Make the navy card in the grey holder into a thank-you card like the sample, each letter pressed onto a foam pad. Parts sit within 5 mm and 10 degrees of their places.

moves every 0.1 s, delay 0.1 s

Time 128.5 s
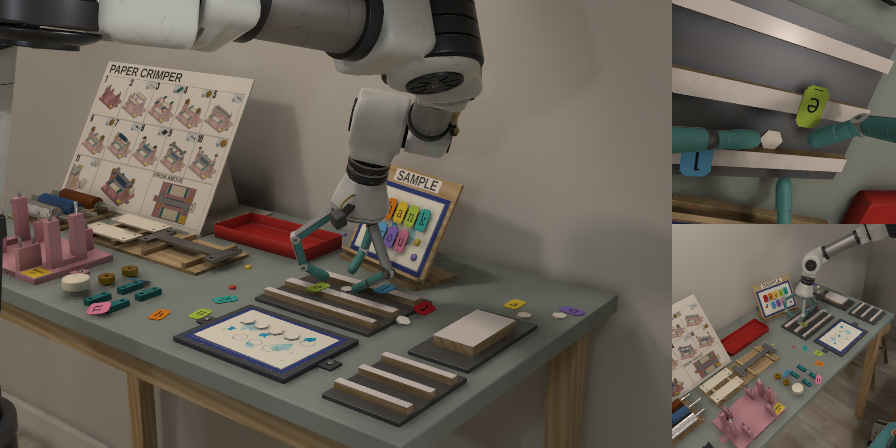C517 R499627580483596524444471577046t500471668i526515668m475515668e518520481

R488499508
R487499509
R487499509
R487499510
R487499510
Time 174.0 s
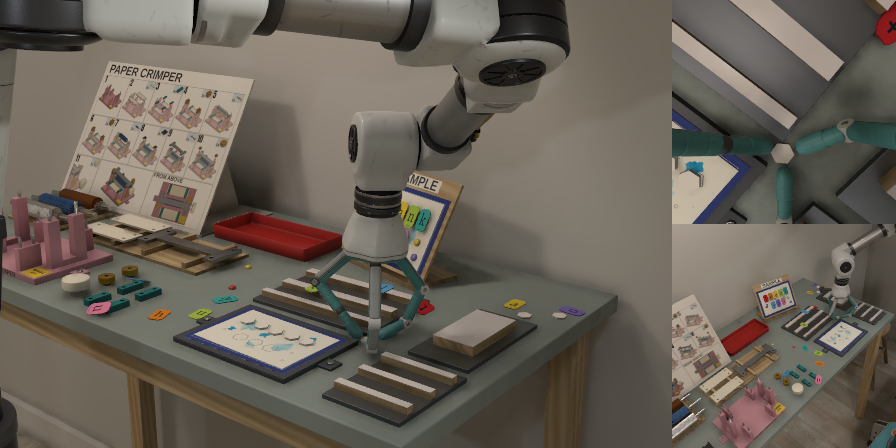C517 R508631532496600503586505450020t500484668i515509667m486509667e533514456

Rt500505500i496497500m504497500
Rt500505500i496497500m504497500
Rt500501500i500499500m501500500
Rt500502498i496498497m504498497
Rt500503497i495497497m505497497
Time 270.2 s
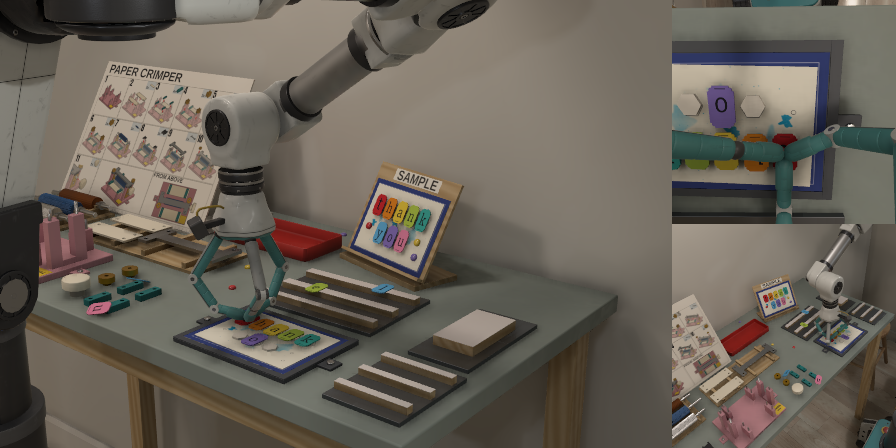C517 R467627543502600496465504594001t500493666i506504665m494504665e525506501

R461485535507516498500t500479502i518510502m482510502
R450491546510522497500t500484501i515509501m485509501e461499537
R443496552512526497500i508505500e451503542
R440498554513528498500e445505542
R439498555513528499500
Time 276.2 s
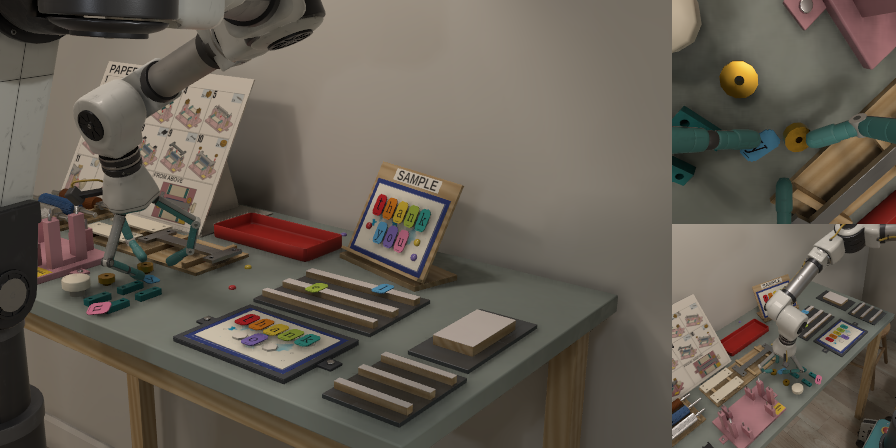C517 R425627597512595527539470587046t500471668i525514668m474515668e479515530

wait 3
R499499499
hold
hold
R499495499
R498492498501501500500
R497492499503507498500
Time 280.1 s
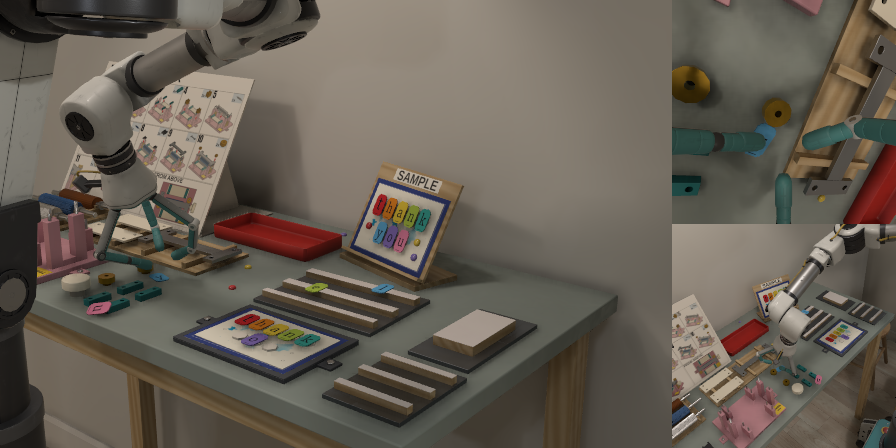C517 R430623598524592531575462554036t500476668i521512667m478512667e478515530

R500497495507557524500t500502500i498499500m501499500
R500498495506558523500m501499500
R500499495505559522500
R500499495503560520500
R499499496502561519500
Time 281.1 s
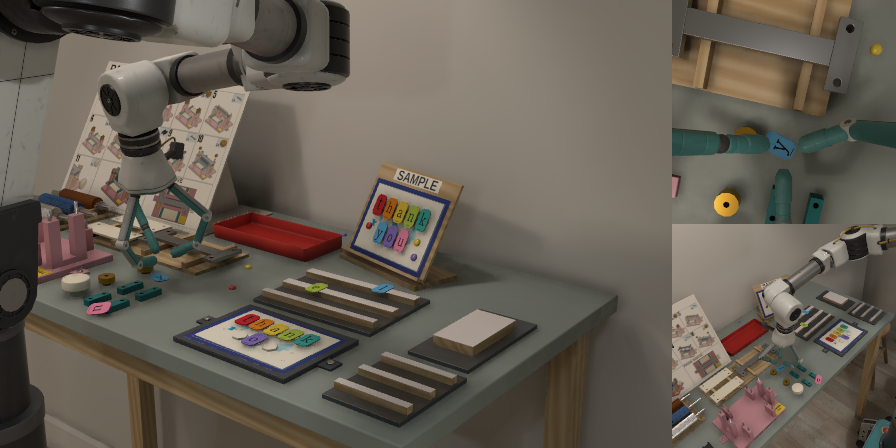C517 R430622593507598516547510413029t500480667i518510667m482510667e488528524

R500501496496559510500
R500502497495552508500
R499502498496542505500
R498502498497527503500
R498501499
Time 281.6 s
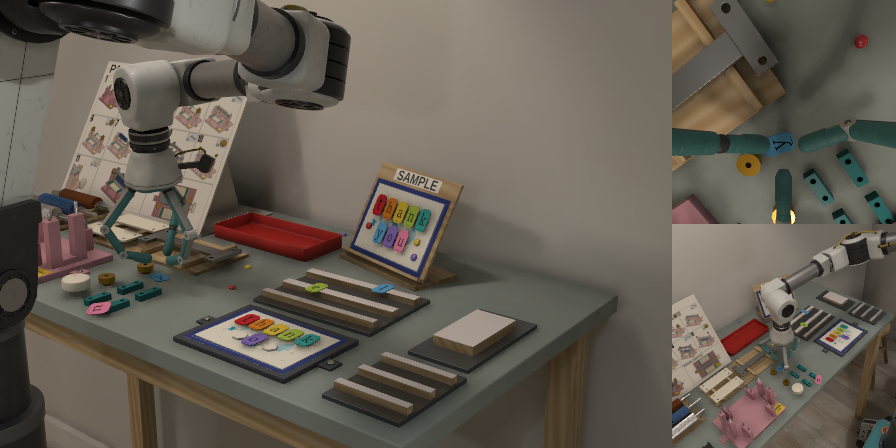C517 R430623591502600506470507405029t500480667i518510667m482510667e487533522

hold
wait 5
R498499500
hold
hold
hold
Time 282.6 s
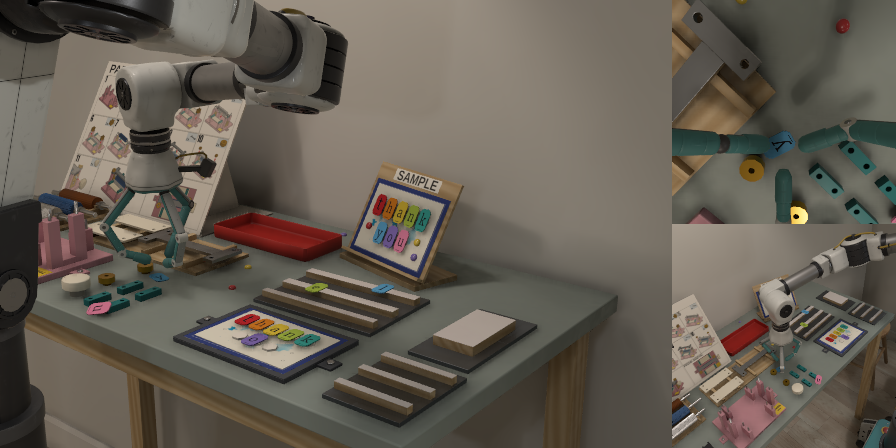C517 R429624591502600505459505409029t500480667i518510667m482510667e486533522

R498507499500501500500
R498514499
R498519499
R498517499
R499512499
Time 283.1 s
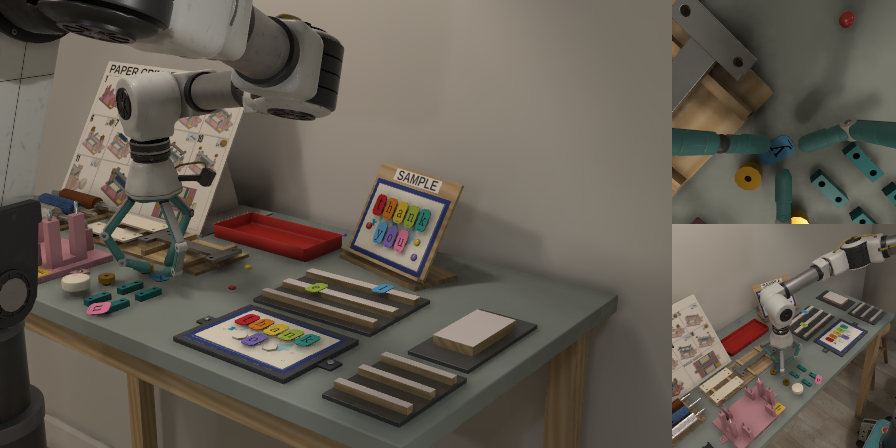C517 R429628591502600504458505409029t500480667i518510667m482510667e485535522

R499508500
hold
hold
hold
Rt500503500i498499500m502499500
Rt500505500i496498500m504498500
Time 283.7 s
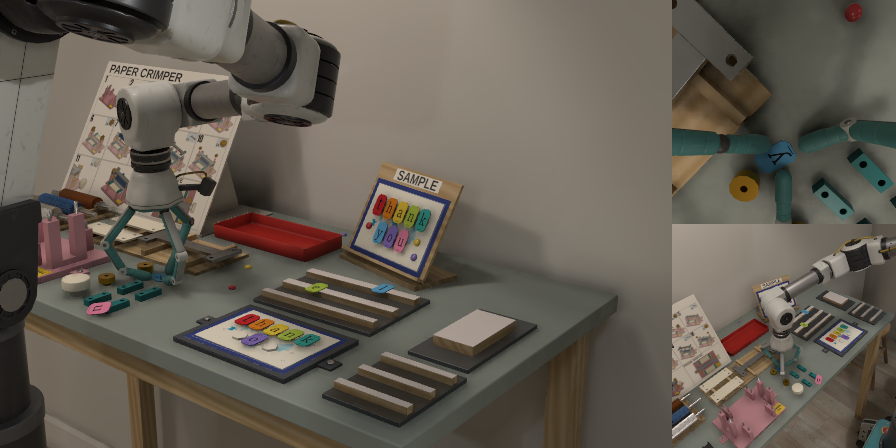C517 R429631591502600505458505409028t500480667i518510667m482510667e484537522

Rt500505500
Rt500500501i500500501m501500500
Rt500502499i498499499m503498499
Rt500502498m503498498
Rt500503498i497498498
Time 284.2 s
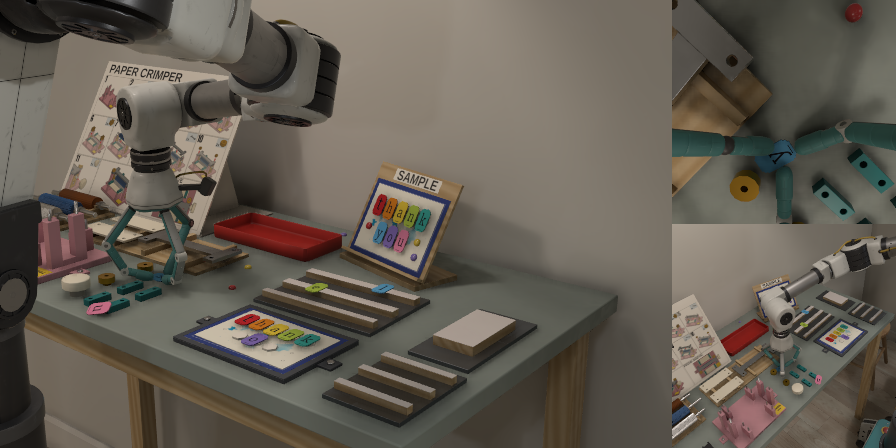C517 R429631591502600505458505409021t500484667i514508667m485509667e484537522

Ri498499499m503497498
Rm502496499
hold
hold
R499496499
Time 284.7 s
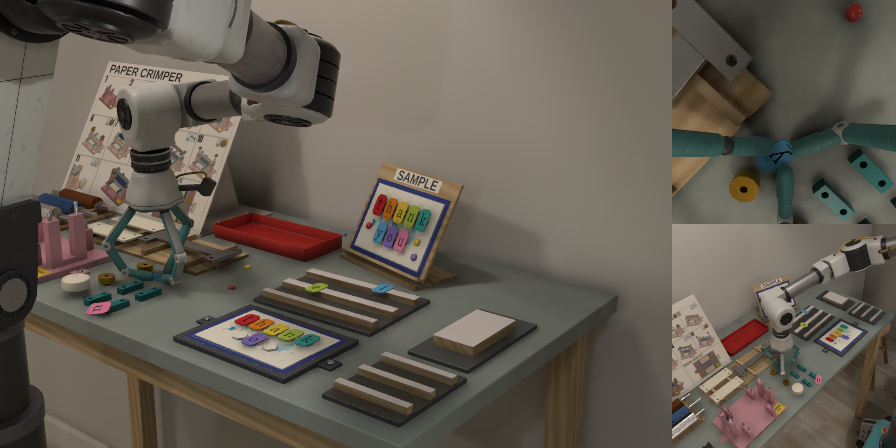C517 R429631591502600505458505409019t500484667i512507666m485510667e484537522

R500491497500501500500
R505481488500506500500
R512473475500513500500
R524476456500525500500
R533484440499536500500
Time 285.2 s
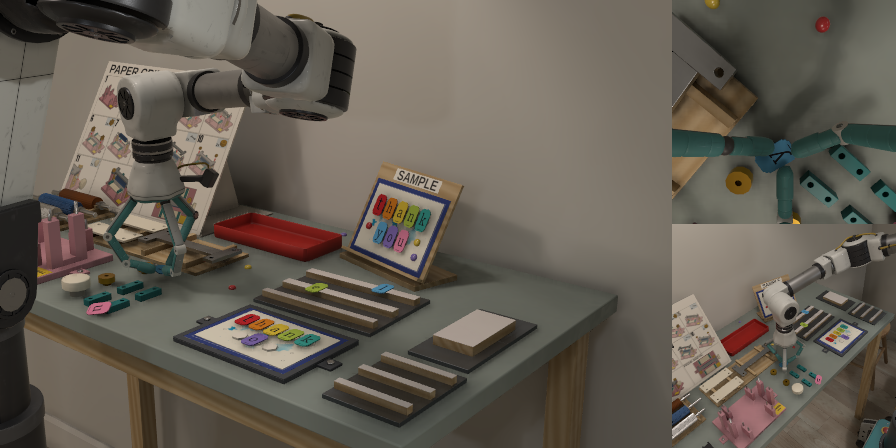C517 R432625587502600505451505413019t500484667i512507666m485510667e489535521

R539492429499543500500
R541496425499546500500
R541498424499547500500
R541500424499547500500
R541500425499547500500
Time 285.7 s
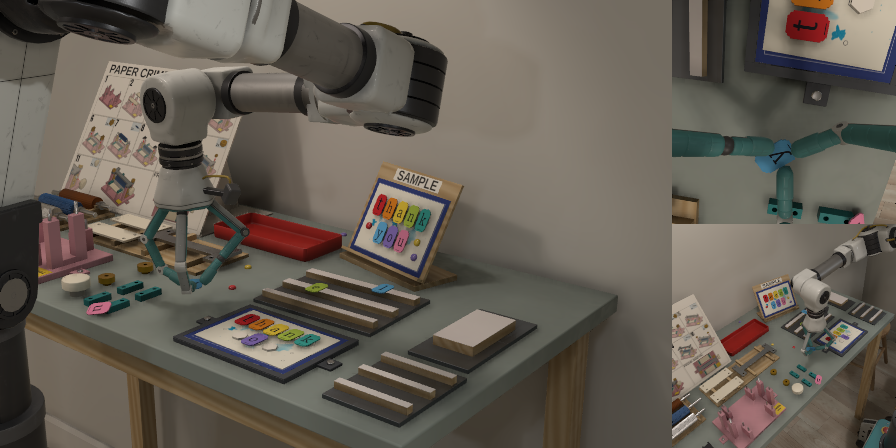C517 R448622558504600503410505457019t500484667i512507666m485510667e513536505

R539501428499545500500
R534504437499539500500
R527507449498531499500
R516506468498519499500
R507503485499510499500
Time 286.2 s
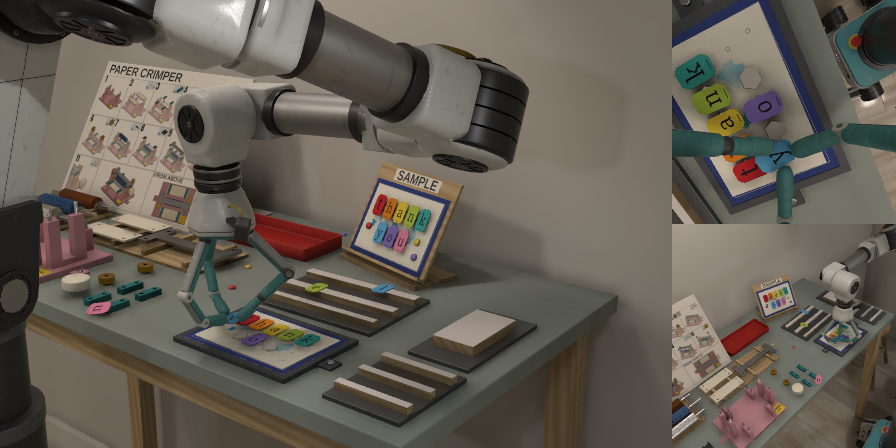C517 R463624532504600500401504511019t500484667i512507666m485510667e530540481

hold
hold
hold
hold
R498502499499501500500
R497505500500502500500
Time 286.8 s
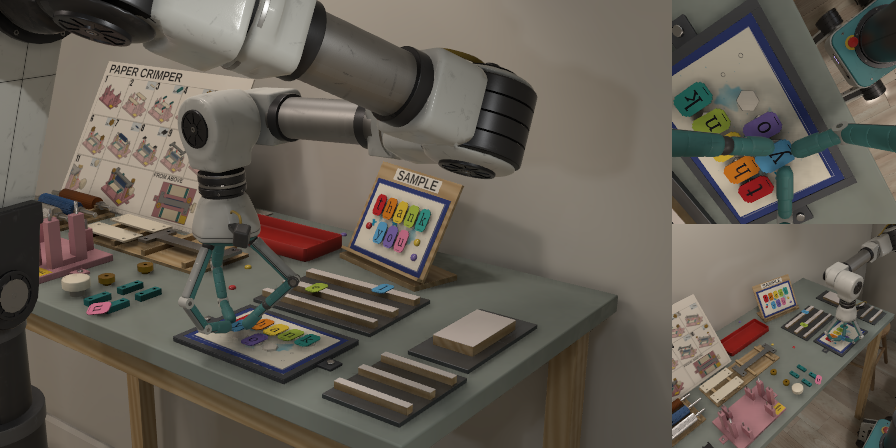C517 R465625530505600499401505516019t500484667i512507666m485510667e531541478

R497507500
R498506500
hold
R499502500t500502500m502497499
Rt500501500m501499500
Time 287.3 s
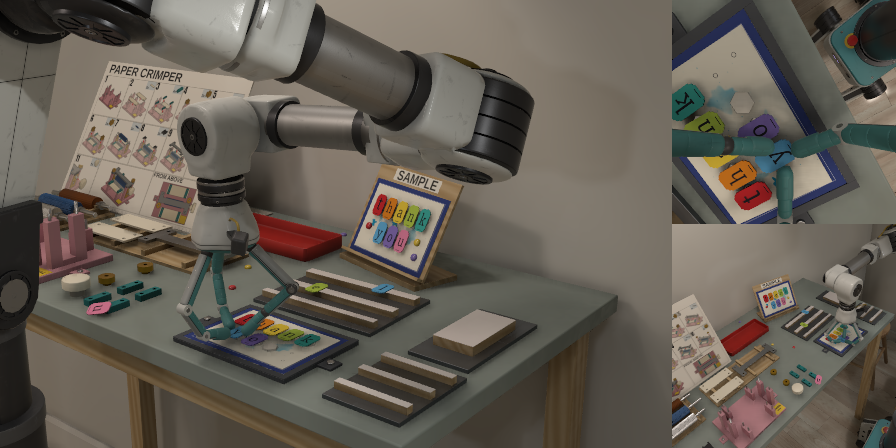C517 R464627530505600499402505518019t500484667i512507666m485510667e531542477

Rt500499500m499500500
Ri501501500m498501500
Rt500497500i502501500
Rt500497500i505503501m498501500
hold
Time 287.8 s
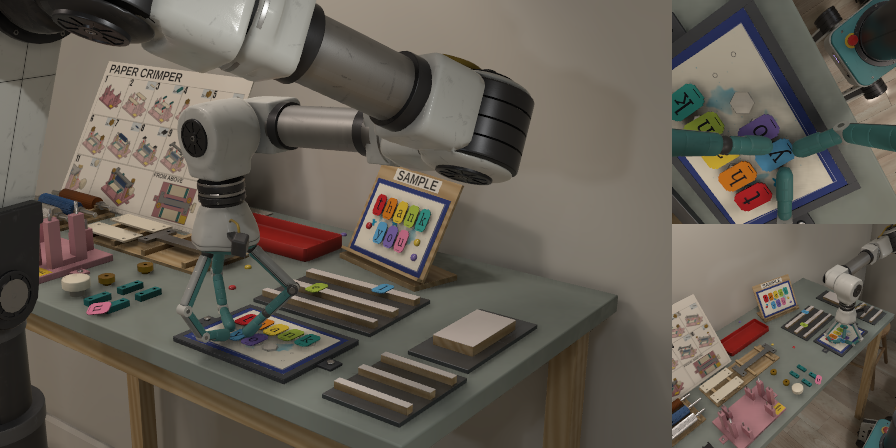C517 R464627530505600499402505518023t500481667i513508666m483510667e531542477

Rt500499500i504502501
hold
Ri501500501
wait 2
R499496499
R499494500t500503500i498499500m502498500
R500495501t500508500i493496500m507495500
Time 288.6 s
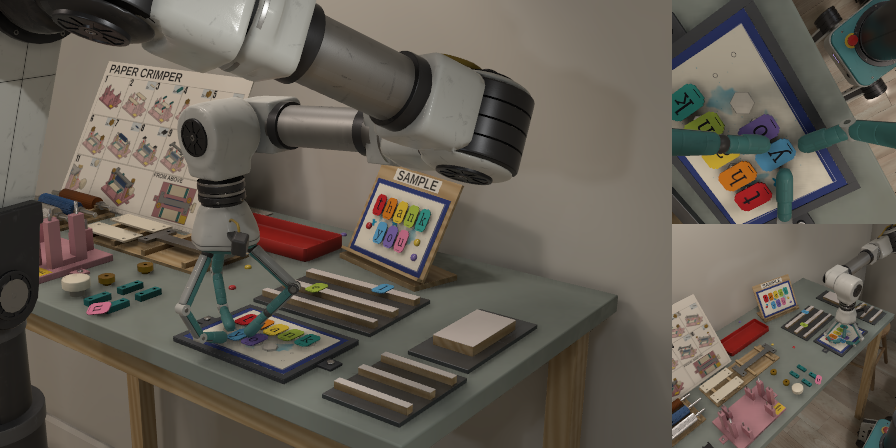C517 R464627530505600499402505518028t500480667i518510667m483511667e531542477

R502497502t500501500i499499500m501499500
R503499503t500502498i496498498m504498498
R504500503t500502500i498499500m502499500
R502501502t500504501i496498501m504498501
R501502501t500503501i497498501m503498501
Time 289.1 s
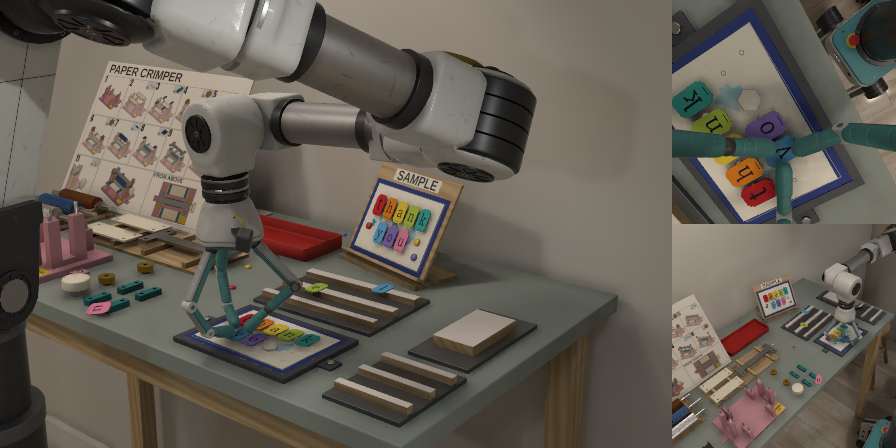C517 R466626531505600499402505518015t500486667i512507667m488507667e531542477

R499504500t500501500i499500500m500499500
R499505500t500503498i497498498m503498498
R498505500t500502500i498499500m502499500
R498504500t500501500i499499500m502499500
Rt500501500i498499499m502499499
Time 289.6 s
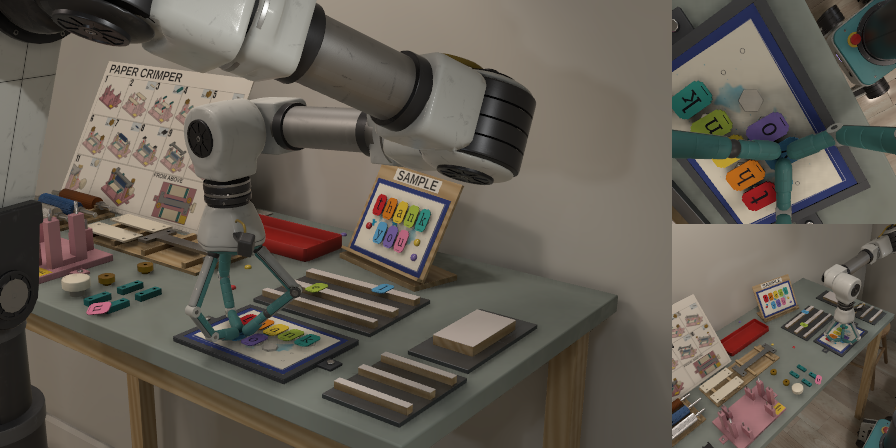C517 R466628531505600499402505518006t500490666i508505666m492504666e531542477

Rt500502500m502499499
hold
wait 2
R499496499
R497490500499498500500i499499501
R489483504499488498500t500495501i504502501m496503501
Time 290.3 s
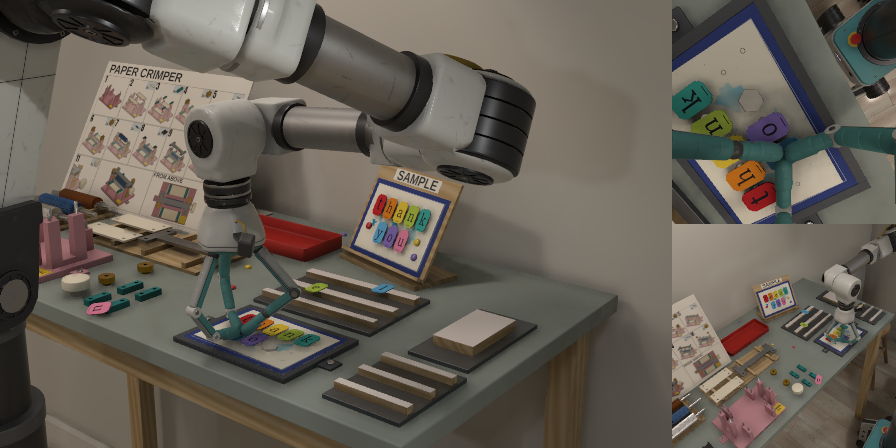C517 R466628531505600499402505518002t500492666i507504665m494503665e531542477

R479479510498476497500t500486501i513507502m487508502
R469482515496461495500t500481502i518510502m482511502
R464489518494449493500t500485501i514508501m486508501e472484554
R461494518491441493500
R461497518490438493500
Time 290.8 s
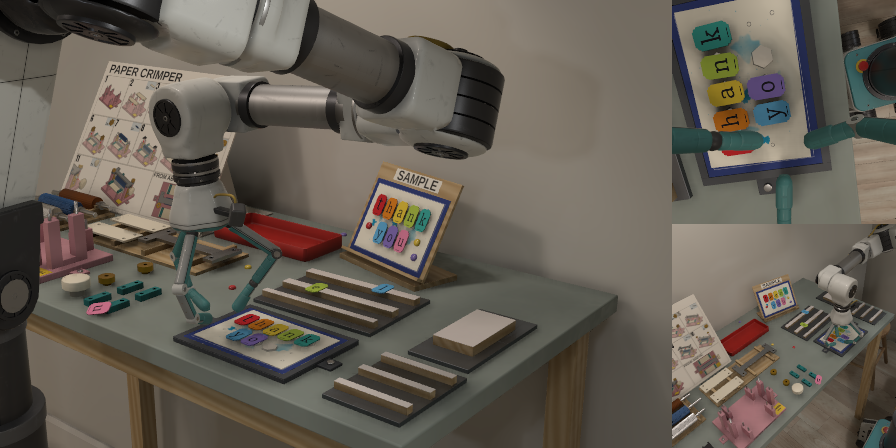C517 R457622536511599498404510473043t500472668i524514668m476514668e525539489

R461498518488438494500i501501500
R462499518487438495500
R462499519485438496500
R462499519483438497500
R461499518481439497500
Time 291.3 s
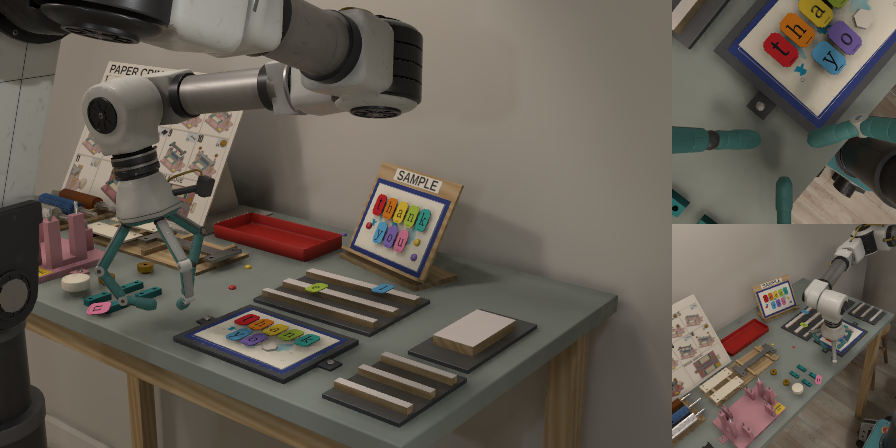C517 R442621543522597495461504408046t500471668i526515668m475514668e508532511

R461499519480439498500
R460499519478440499500
R460499519476440500500
R460500519475442501500
R461501518475444502500
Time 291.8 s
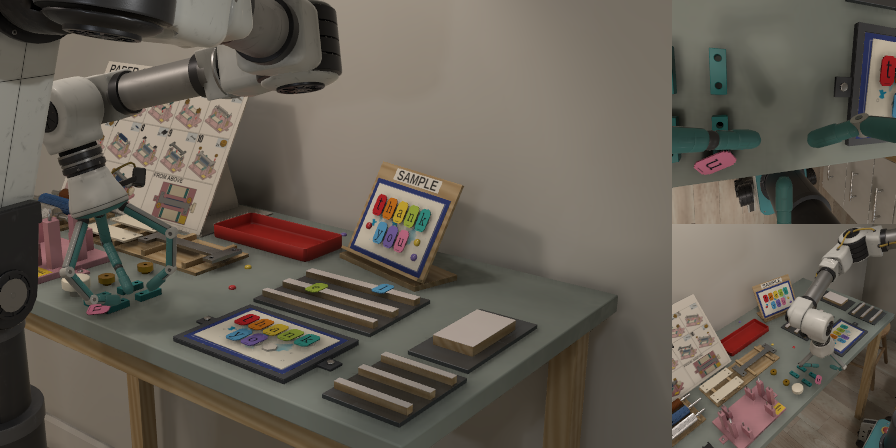C517 R427621550532594488543474414046t500471668i526515668m475514668e485528525

R465503517477452502500
R471504514481461502500
R480503509488475501500
R490501504494487501500
hold
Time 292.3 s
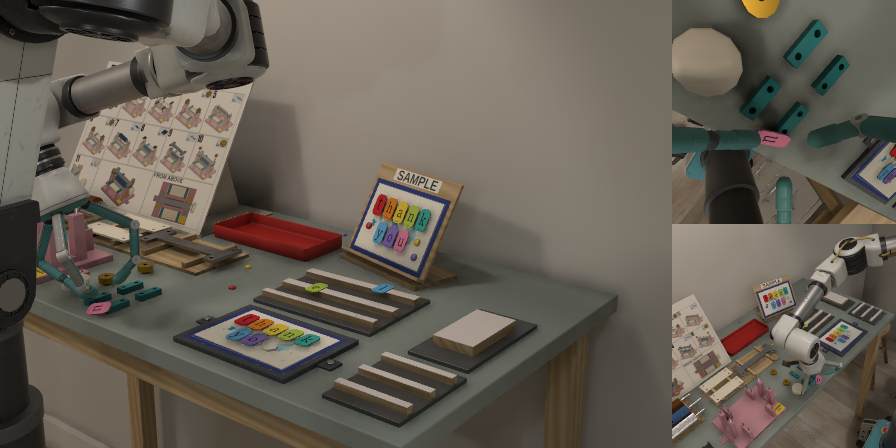C517 R415622556539590482581457461046t500471668i526515668m475514668e463527530

hold
hold
hold
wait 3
R501499499
hold
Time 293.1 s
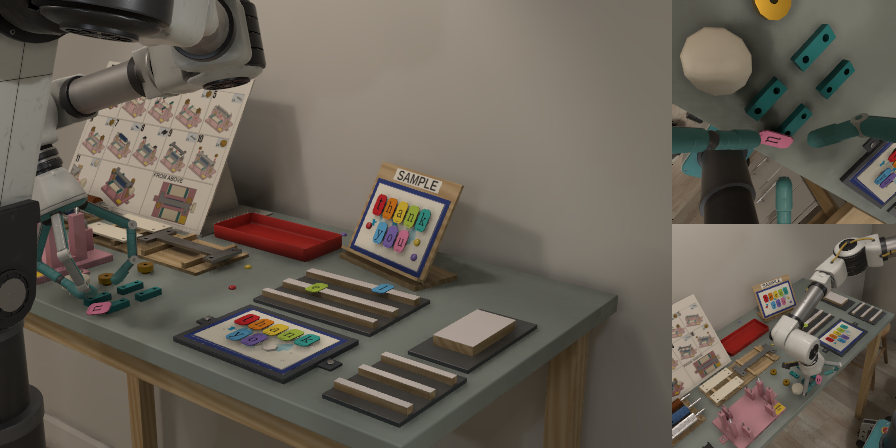C517 R415622556539590482582457463046t500471668i526515668m475514668e462527530

hold
hold
hold
R500504499
R500508499
R500511498
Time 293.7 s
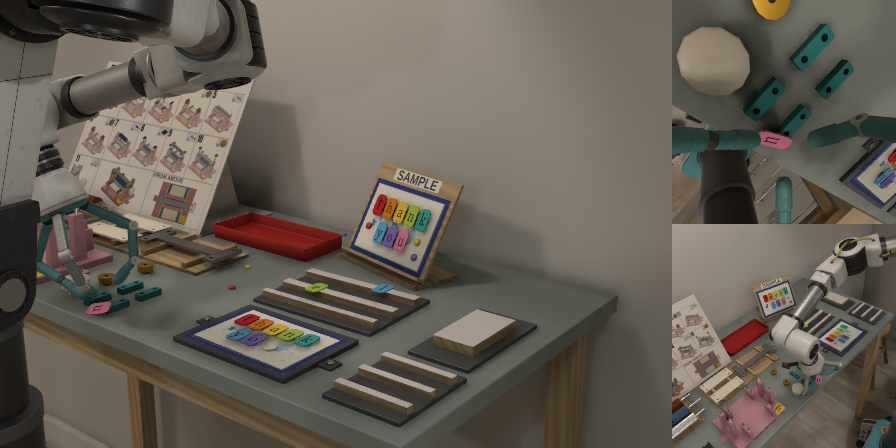C517 R416623556539590482582457463046t500471668i526515668m475514668e462527530

R500510499
R500508499
R500506499
R502503496
R505501494
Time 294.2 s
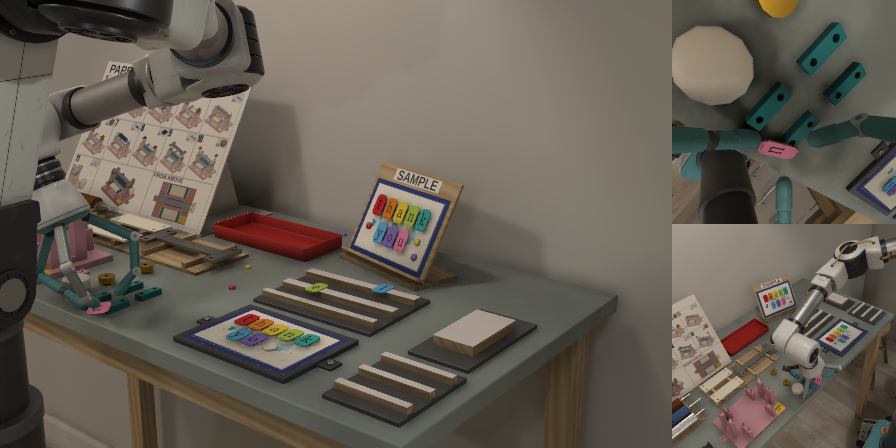C517 R416627556539590482582457463046t500471668i526515668m475514668e462530530

R507500492
R509499491
R509499490
R509499490
R509499490
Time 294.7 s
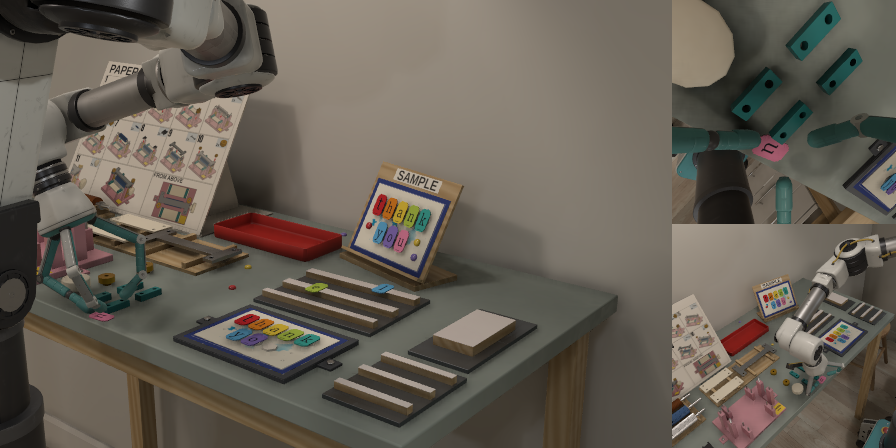C517 R419627553539591483582457463045t500471667i526515668m475514668e466530529

R509499490
R509499490
R508500491
R505499494
hold
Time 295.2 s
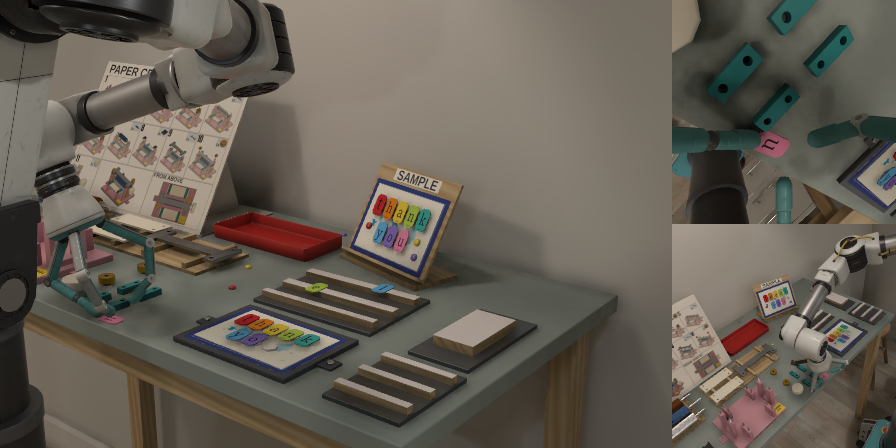C517 R423627549539591483583458463045t500471667i526515668m475514668e471529529

R501499499
hold
hold
R499494500
R498488500501502500500t500503500i498499500m502499500
R499485500507512502500t500505500i496497500m504497500
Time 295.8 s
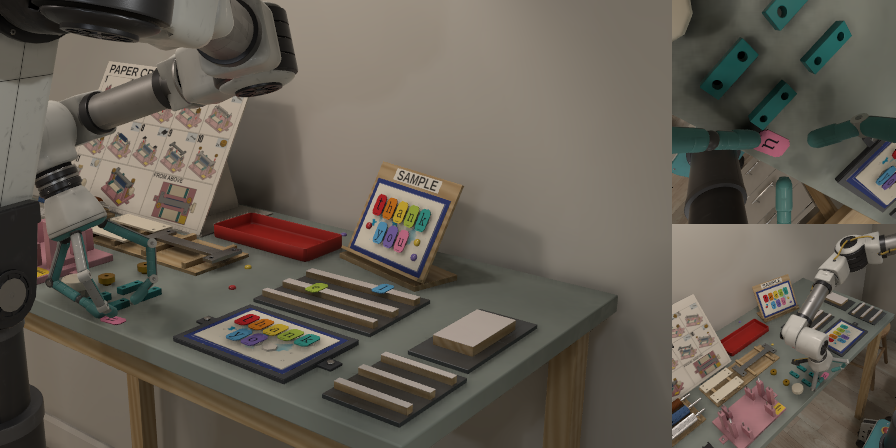C517 R423627549539590482582457463045t500471667i526515668m475514668e471529528

R500485498515525505500t500505500i496497500m504497500
R501490497522540509500t500504500i496498500m504498500
R502494496526551513500t500503499i497499499m503499499
R502497496525558516500t500501500i498499500m501500500e559516471
R501498495522560517500
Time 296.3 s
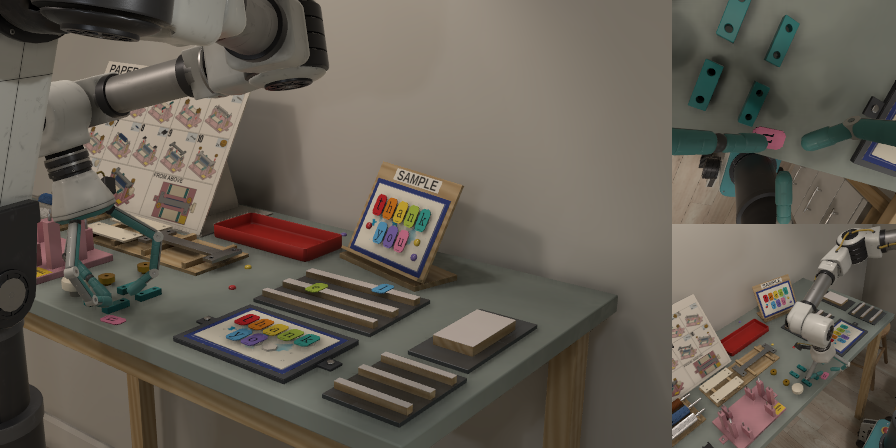C517 R423623549526596490564475428033t500478667i520512667m480511667e484527525

R501500496517555517500
R500502497512545515500
R500503498507529510500
hold
R498500500
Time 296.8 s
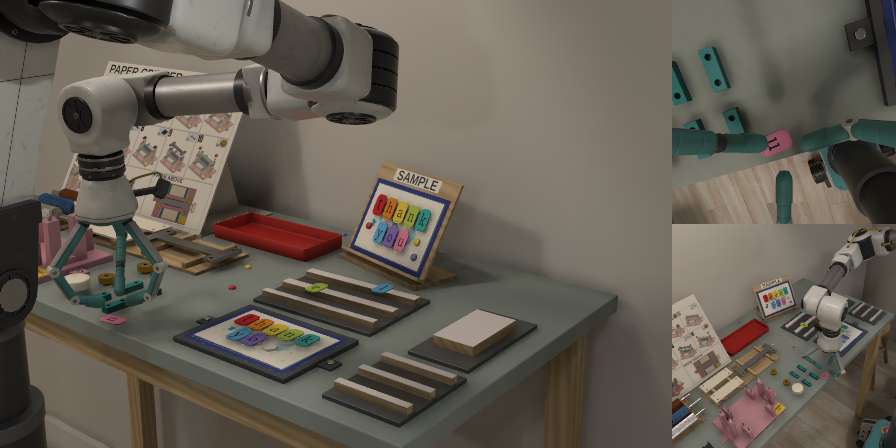C517 R422623549501600504502504400032t500478667i519511667m481511667e502535513

hold
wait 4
R498500500
hold
hold
hold
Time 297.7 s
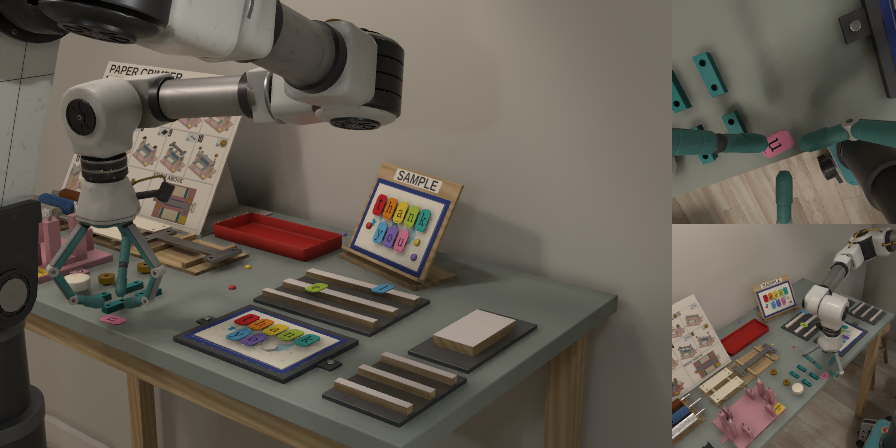C517 R422624549500600505498505400032t500478667i519511667m481511667e503536513

R498507500500501500500
R498514500500502500500
R498518500
R499517500
R499513499
